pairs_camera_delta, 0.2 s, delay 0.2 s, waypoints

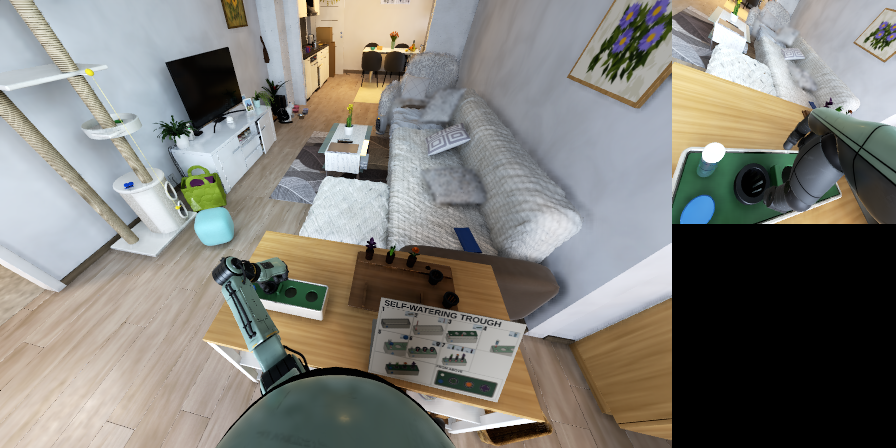R -240 227 902, 2 69 72, 71 -52 47, 46, tips 19 11 149, 19 101 150, 8 52 82, -14 49 73. Base. Camera 930, 0 -71 -70

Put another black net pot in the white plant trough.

position x=+100 y=-21 z=-7 rotation rx=-0.1 ry=+3.2 rz=+2.9 grip=+2 thumb thumb_x=+0 thumb_y=-1 thumb_z=+0 index index_x=+0 index_y=+2 index_z=+0 middle middle_x=+0 middle_y=+1 middle_z=+8 ring ring_x=+0 ring_y=+0 ring_z=+6 | base forward=+0 left=+0 turn_left=+0.0
